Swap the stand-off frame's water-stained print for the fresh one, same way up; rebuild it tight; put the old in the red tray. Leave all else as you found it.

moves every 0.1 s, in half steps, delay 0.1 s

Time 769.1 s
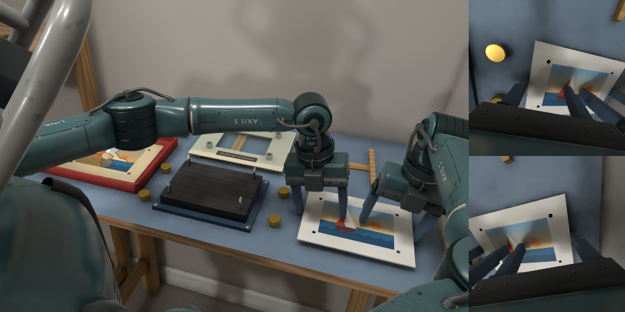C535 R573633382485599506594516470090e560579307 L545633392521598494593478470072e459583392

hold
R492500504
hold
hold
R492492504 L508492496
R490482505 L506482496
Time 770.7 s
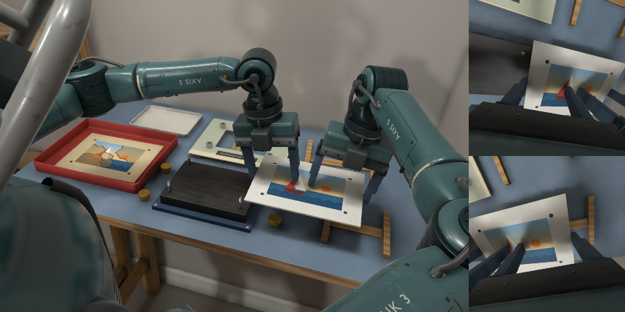C535 R544617391487599505594514469091e555571314 L517617402520598494593479470073e432577413

R402498532 L419496521
R402498532 L421498522
R403498531 L421498522
R403498531 L421498522
R408500530 L425500521
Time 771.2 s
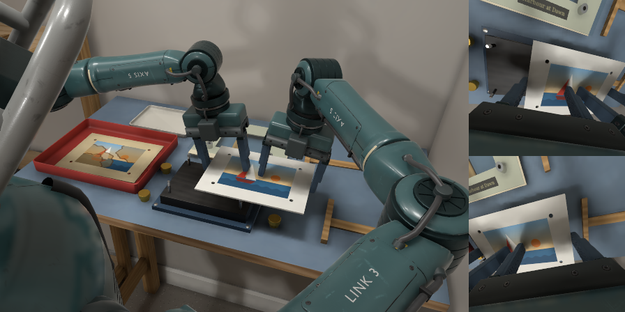C535 R521617399486599504594514469091e547571324 L494617409520598494593479470073e409579419

R415504528 L432504519
R422508524 L442508516
R434510520 L452510511
R448508516 L466508506
R463504511 L480504502
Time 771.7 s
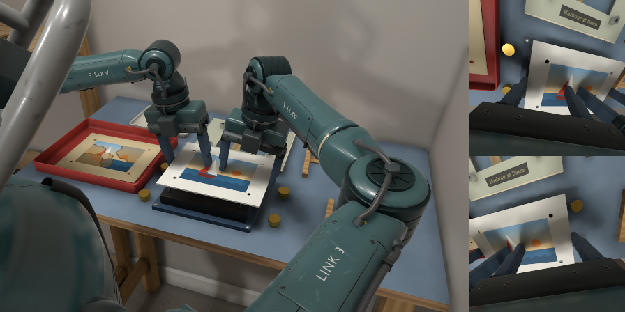C535 R506619404486599504594514469091e540571331 L478619414520598494593479470073e395580419

R477502507 L494500498
hold
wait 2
R488498504503500503500 L507500498
L506500500
R488500504 L506500500499504496500
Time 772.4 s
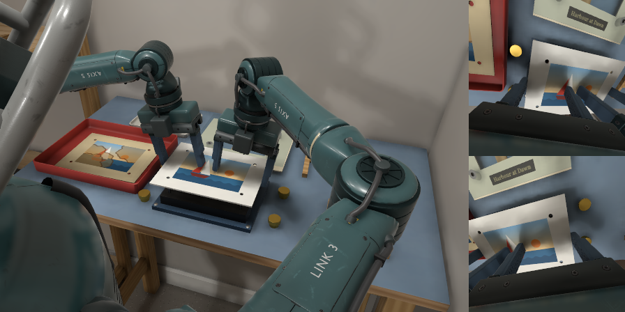C535 R503620404487599505594514469091e538572332 L476619415520598494593479470073e391581419

R488500504503502503500
L507498498
R489498502501500504500
hold
hold
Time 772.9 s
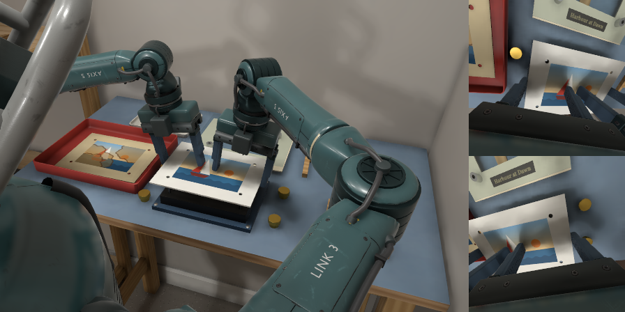C535 R503620405486599505594515468091e538572332 L476619415520598494593479469073e391581419

hold
R491500503 L508500494
R491502503 L508502494
R491504501 L508506494
R489506501 L508508494
R489510502 L508508494499502497500
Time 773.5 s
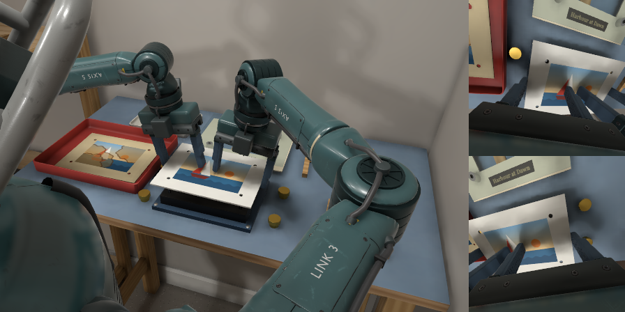C535 R503621405486599505594515468091e539573332 L476621415520598494593479469073e391582419

R489510502 L508510494
R489510502 L508510494
R489510502 L508510494
R489510502 L508510496
R489510502 L508510496
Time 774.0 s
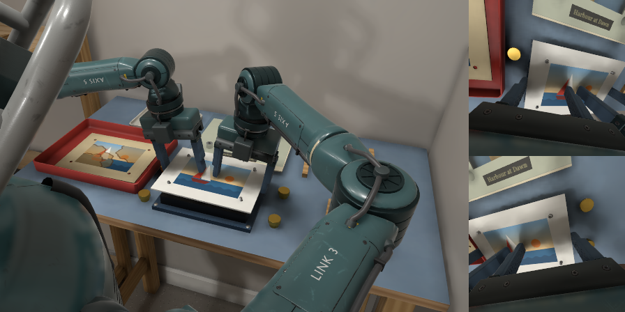C535 R504624405486599505594514468091e539574332 L476624415519598494593480468073e391583419

R489510502 L506510496
R491510503 L506510494
R491510503 L508510494
R491510503 L508510494
R491510503 L508508496
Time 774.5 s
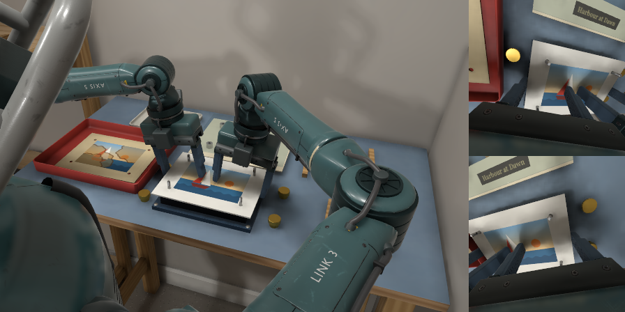C535 R504627405486599505594515468091e539575332 L476627415519598494593480468073e391584419

R489510502 L508508496
R489508502 L508508496
R489508502 L508508496
R500500500500500500500 L500500500500500500500
hold
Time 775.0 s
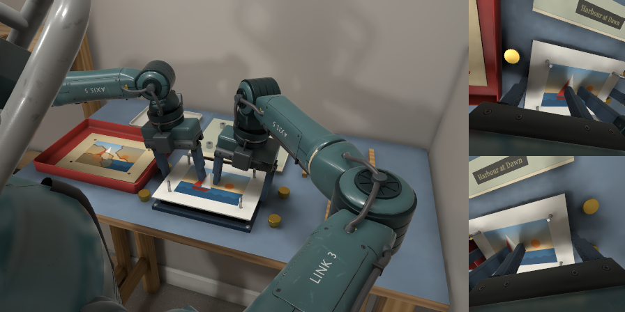C535 R504629405487599505594514468090e539576332 L476629415519598494593480468072e391585419

hold
hold
hold
hold
R500500500 L500500500
R504500499 L496500501
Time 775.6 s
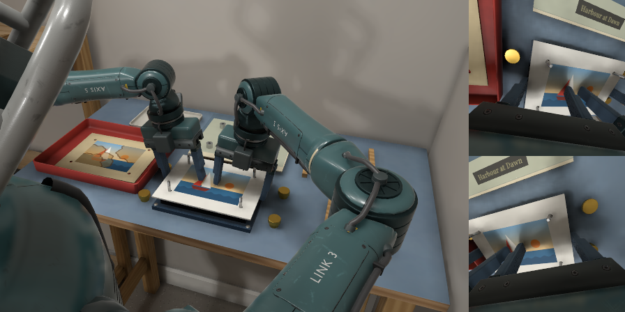C535 R504629405487599505594514468090e539576332 L476629415519598494593480468072e391585419

R509500497 L492500504
R509498497 L492498504
R505494497 L495494503
R503480499 L496480501
R502464501 L497464501
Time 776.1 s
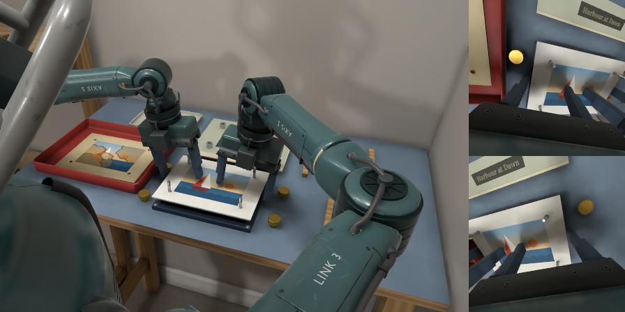C535 R505627404486599505594514468090e540575331 L474627416520598494593480468072e389584419

R500456500 L500456500
R501458498 L502458501
R514470496501506503500 L515472501498506499500
R532484494503512505505 L532484498499512497512
R554490489504514506500 L558490498497516497500
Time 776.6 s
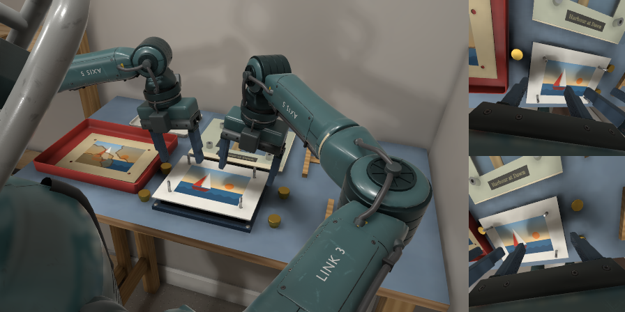C535 R509618403485599507592516464090e542571329 L478618416520598492591478464075e393581419

R573490483504516506509 L578490499497516497520
R588492477504516508500 L593492500497514497500
R595496475502514507503 L598496497499514496509
R597500476502514507500 L600498498499514496500
R592500476502514507500 L597500499497514495500
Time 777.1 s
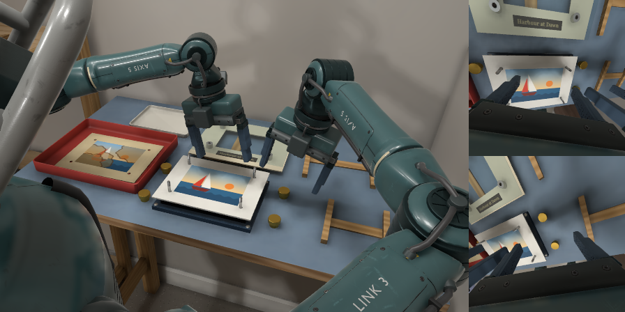C535 R532616398480597513585523452102e553573317 L502616415521597487584475452101e417580418

R590500478503514505500 L595500500497514495500
R583498479503514505500 L589498500500514494500
R562498485504514508500 L568498500500514494500
R541500491502514507500 L542498500500512494500
R520500496 L521500501499508496500
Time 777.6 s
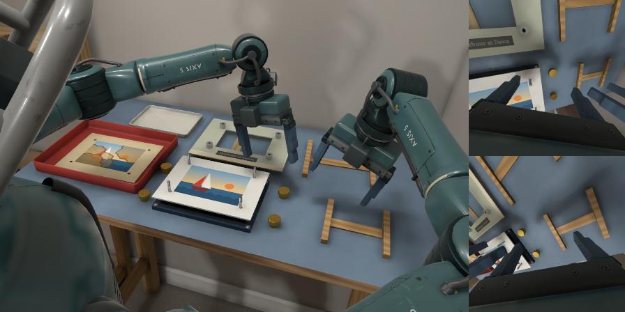C535 R551616393476595518576530442102e558574309 L522615415523596482576470442101e437578410

R505500497500502500500
hold
hold
B501500501
B505500509
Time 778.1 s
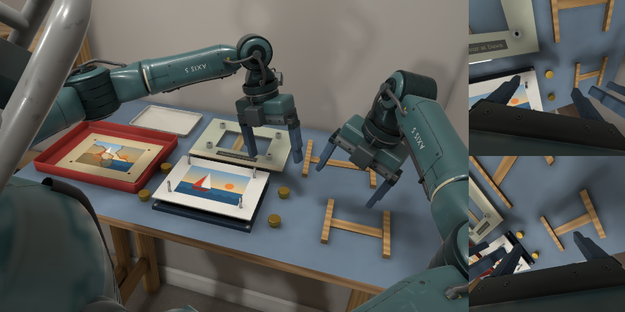C535 R552616393476595518575530441102e559574309 L523615415524595481575470441101e438578410

R499500502 B513500525
B522500542
L501502504 B529501554
B534501563
B535501566
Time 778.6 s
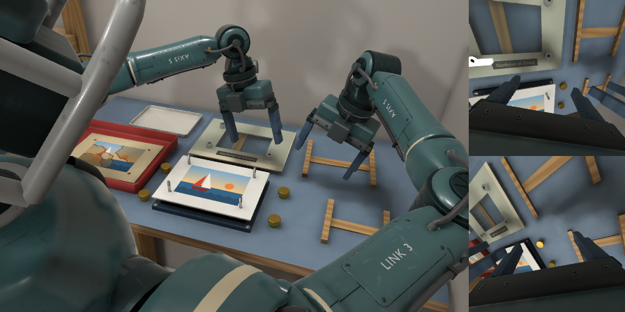C535 R542616420474595514584530454102e562574338 L510615438527595486584470454101e426578419

B533501564
B529501555
B523500543
B514500527
B505500511
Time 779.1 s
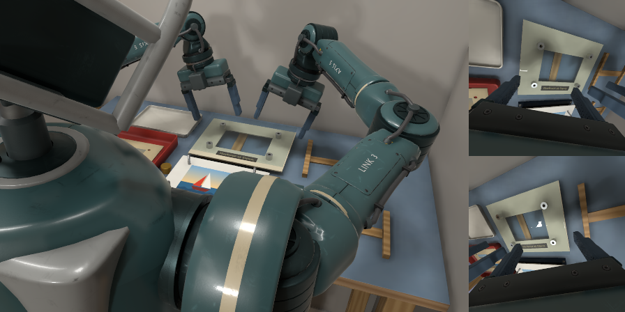C535 R525616449471595509591530471102e560574373 L490616461529595491591470471101e412578426

hold
hold
hold
hold
hold
hold
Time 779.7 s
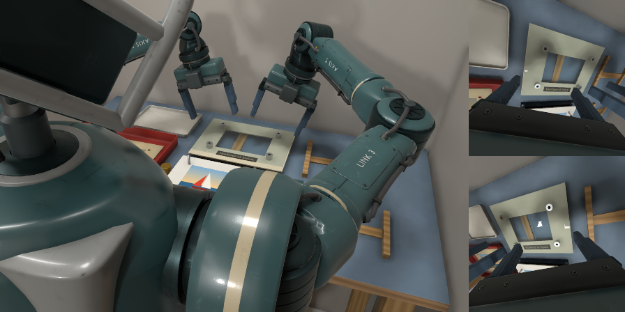C535 R525616449471595509591530471102e560574373 L490615460529595491591470471101e412578426

hold
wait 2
R501514504 L504514508
R501530509 L506532513
R501550509 L508552515
R499562508 L508562513
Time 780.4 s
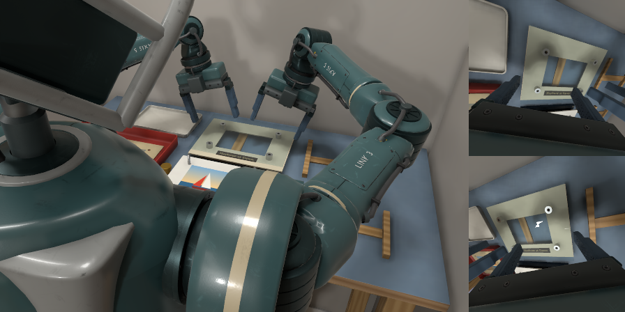C535 R525622451471595509591530471102e559577373 L491622463529595491591470471101e414581426

R496556505 L509556505
R495540503 L506540500
R491520501 L507520498
R489508502 L509508497
R491502503 L509502497
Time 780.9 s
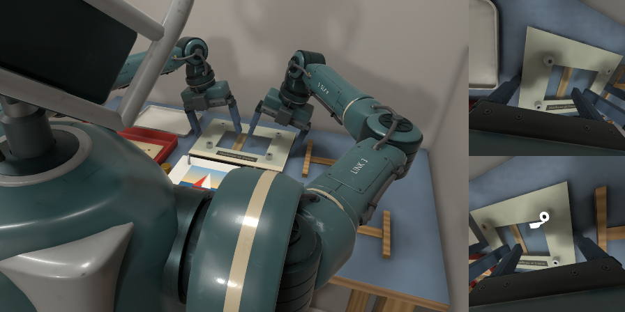C535 R523631452471595509591530471102e558581374 L493631463529595491591470471102e416585425

R491500503 L508500496
hold
hold
R491492503 L508492496
R491482503 L509482497
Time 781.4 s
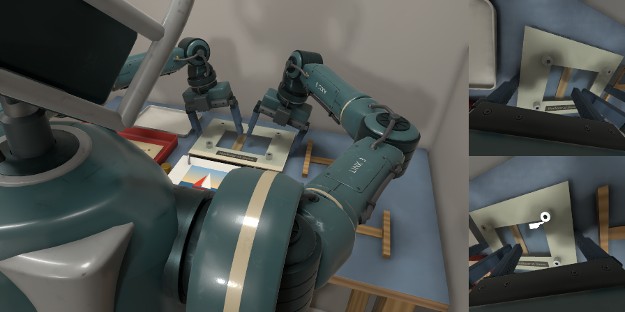C535 R523631452472596509591529470103e558581375 L494631463528596491591471471102e417585425

R491468503 L510468495
R489458501 L508456494
R489450501 L508450494
R488450498 L508450490
R484458486 L503458478
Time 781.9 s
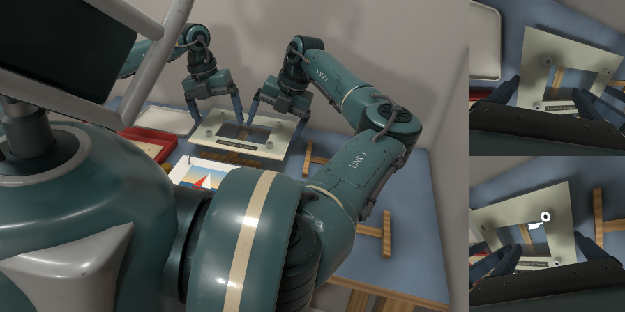C535 R523621452473596509591529470103e558576375 L494621463527596491591471471103e417580425

R477468473 L497470465
R472480459 L489480450
R467488449 L484488440
R464492444 L484492435
R467494449 L486494440
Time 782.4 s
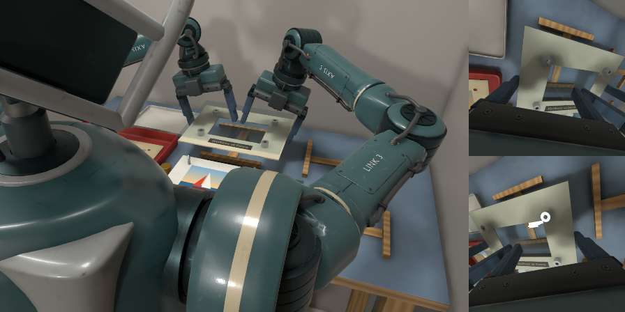C535 R518617441473596509591528470103e563575370 L489617452527596492591471471103e408580427

R473494461 L491496453
R479496474 L496496467
R483496488 L503496480
hold
hold
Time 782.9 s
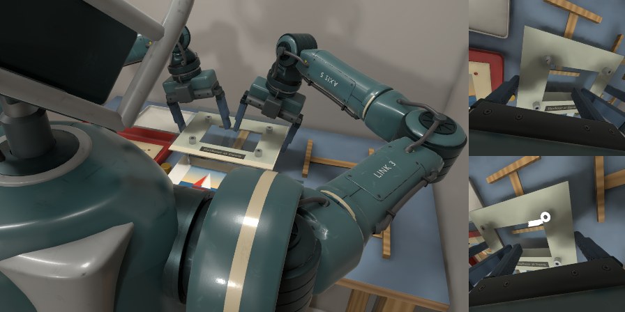C535 R515616433473596508591528470103e568575365 L486616444527596492591471471103e401581427

hold
B496500500
B484500500
B468500499
B455501499
B448501499
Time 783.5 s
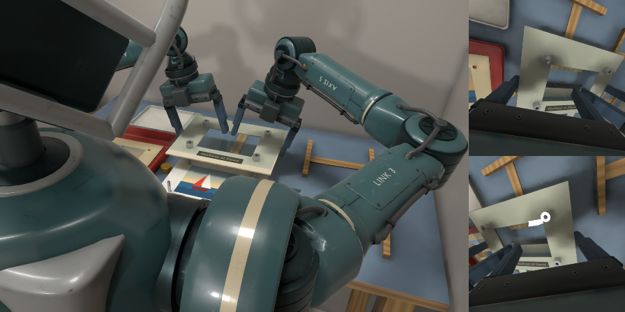C535 R512617425473596508591528470103e564575353 L483617436527596491591472471103e397581416

B449501500
B456500500
B470500500
B486500500
hold
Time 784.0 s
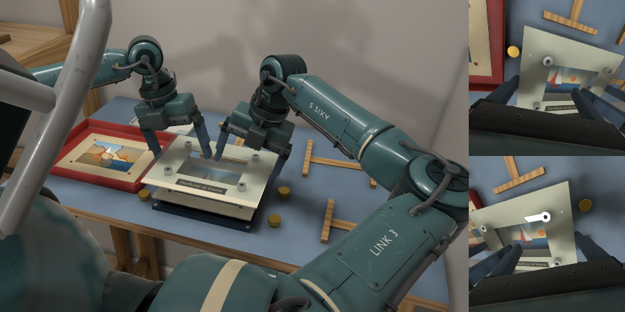C535 R505616402473596508591528470103e558575334 L476616413527596492591472471103e391581396

hold
hold
hold
hold
hold
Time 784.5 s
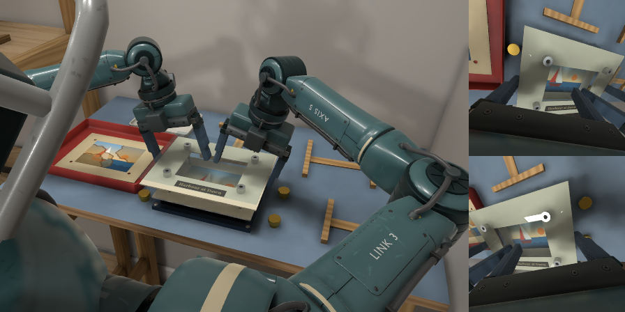C535 R505616403473596508591528470103e558575335 L476616414527596491591472471103e391581397

L510498495
R491498503 L509498497
R492500504 L509500497
R491504503 L509504497499502496500
R491506503 L510506495
R491508501 L510508495
R491508501 L510508495
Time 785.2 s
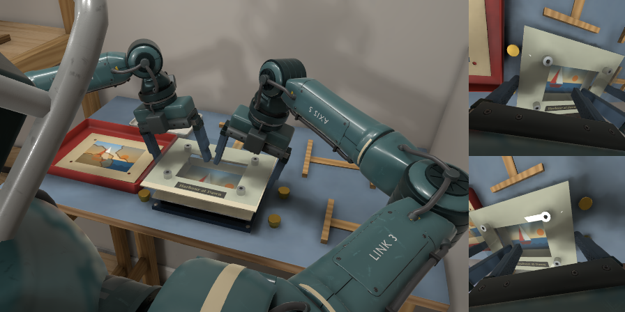C535 R505618403473596508591528470103e558576335 L476618415527596491591471470103e391582397

R491508503 L508508494
R491508503 L508508494
R489508501 L508510494
R489508501 L508510494
R491508501 L508508494
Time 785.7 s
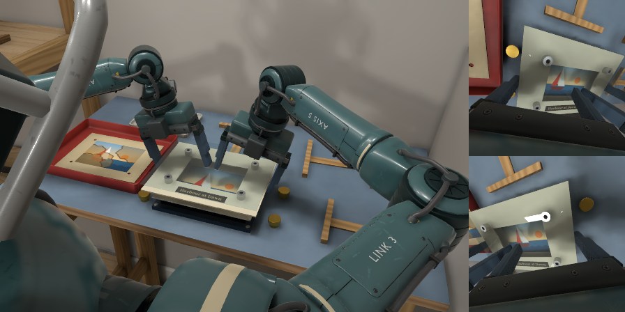C535 R505621403473596508591528470103e558578334 L476621415527596492591471470103e391583397

R491508501 L510508495
R491508501 L510508495
R491510503 L508508494
R491510503 L508508494
R489510501 L508510494
